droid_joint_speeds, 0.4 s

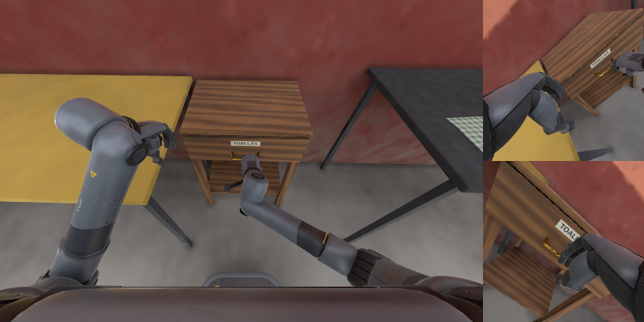R joints 14 20 -54 93 -31 -58 73, 559 -23 74, 34 -1 -94, 94 2 34, 24, tips 17 27 124, 25 67 125, 6 69 125, -14 67 121. L joints 7 30 -8 144 25 -104 26, 457 220 305, 0 0 -100, -99 13 0, 48, tips 16 -14 124, 26 -79 125, 6 -79 125, -15 -79 121. Torso joints 566. Base. Head 0 53. Camera 125 -1 702, 61 0 -80, 0 -100 0

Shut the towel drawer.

[-0.11, 0.19, 0.03, 0.48, 0.25, -0.28, -0.24, 0.66, 0.000, -0.009, 0.000, 0.001, 0.007, 0.000, 0.000, 0.007, -0.002, -0.001, 0.007, 0.000, 0.00, 0.02, 0.00, 0.00, 0.02, 0.01, 0.02, 0.42, 0.000, 0.007, 0.000, 0.001, -0.009, 0.000, 0.000, -0.007, 0.000, 0.000, -0.008, 0.000, -0.001, 0.000, 0.000, 0.000, 0.00, 0.00]
